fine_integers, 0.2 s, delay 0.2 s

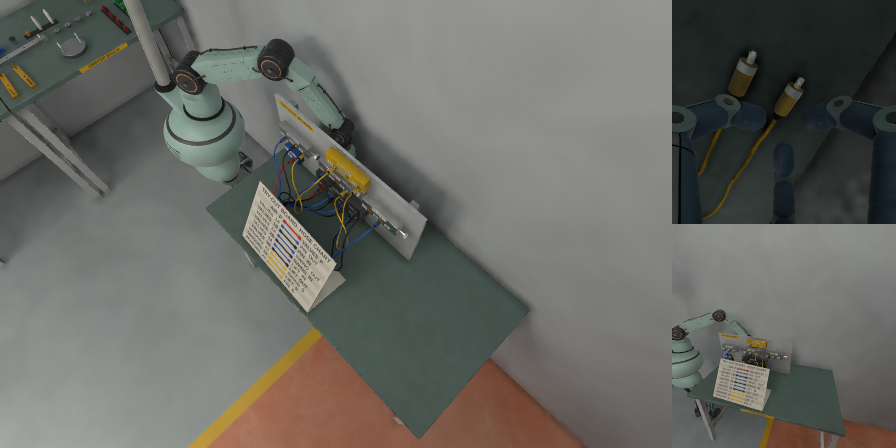R 268 -519 787, 5 -1 -100, 98 -18 5, 32, tips 0 -24 133, 20 12 132, -21 12 133. Base. Camera -419 -1220 2278, 28 32 -90, 72 -69 -2
26796,-51888,78658,23891,19817,543,3171,0,-2414,13265,2034,1193,13243,-2071,1182,13278,0,0,0

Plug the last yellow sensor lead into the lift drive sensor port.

26945,-52360,77222,23890,19814,544,3160,0,-2419,13266,2057,1210,13319,-2033,1224,13304,-18,0,0
